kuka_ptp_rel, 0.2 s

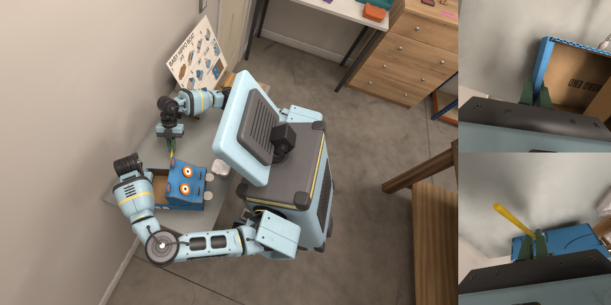R joints 116 12 -69 68 -76 91 -50, 559 20 939, -24 46 -86, -94 -32 10, 7. L joints 131 35 -97 79 -77 93 -27, 584 219 905, -10 -3 -99, -94 -32 11, 9. Torso joints 333. Base. Camera 227 457 1881, 8 -49 -87, -93 -36 12

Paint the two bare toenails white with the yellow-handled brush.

R: PTP_REL {A1 0.13, A2 0.14, A3 0.09, A4 0.32, A5 0.11, A6 0.10, A7 0.27}
R: GRIP(0.0)
L: GRIP(0.0)
